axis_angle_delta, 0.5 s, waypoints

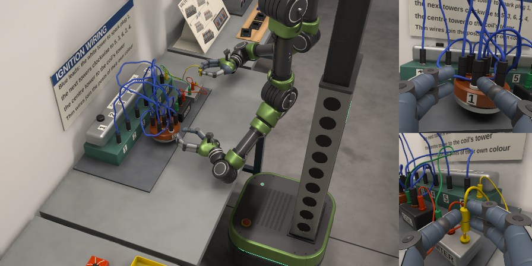R 472 -90 103, 76 65 -1, 65 -76 6, 6, tips 0 -13 145, 12 10 146, -12 11 147. L 395 317 96, 98 -10 16, -10 -99 0, 28, tips 0 23 146, 12 -22 147, -12 -22 147. Base. Camera -205 1598 1420, 28 -68 -68, -93 -38 0

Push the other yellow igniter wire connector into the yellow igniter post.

right position: 1.8 1.8 -2.3; rotation: 0.55 -0.83 0.02 1.5; gripper: 0.0; thumb: 0.0 0.5 -0.2; index: 0.0 -0.4 -0.2; middle: 0.0 -0.5 -0.2
left position: 0.0 0.0 0.0; rotation: -0.84 -0.54 -0.10 0.1; gripper: 2.7; thumb: 0.0 0.0 0.0; index: 0.0 0.1 0.0
base: 0.0 0.0 0.0
